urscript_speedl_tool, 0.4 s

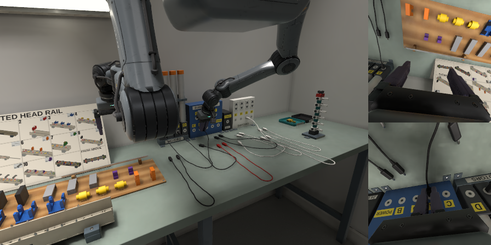R 88 366 1008, -18 90 39, -91 0 -42, 12. L -273 226 672, -10 97 23, -91 0 -42, 94. Base. Camera 428, -2 31 95, 100 5 0

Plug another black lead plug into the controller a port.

speedl(in_tool([-0.035, 0.001, 0.012, 0.00, -0.05, 0.00]), a=5) # right
rq_move(255) # right
speedl(in_tool([0.000, 0.000, 0.000, 0.00, 0.00, 0.00]), a=5) # left
rq_move(0) # left
set_base([-0.001, 0.000, -0.001])
